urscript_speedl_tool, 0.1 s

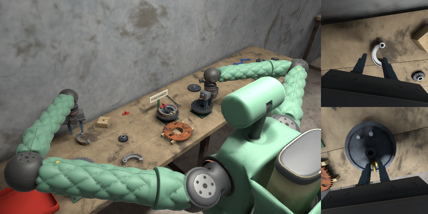R 283 891 1218, 0 100 0, 75 0 66, 22. L -433 887 990, 0 100 0, 93 0 36, 44. Camera 1777, 0 59 80, 100 0 0

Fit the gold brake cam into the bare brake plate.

speedl(in_tool([-0.003, -0.004, -0.040, 0.00, 0.00, 0.00]), a=5) # right
rq_move(204) # right
speedl(in_tool([0.000, 0.000, 0.000, 0.00, 0.00, 0.00]), a=5) # left
rq_move(154) # left
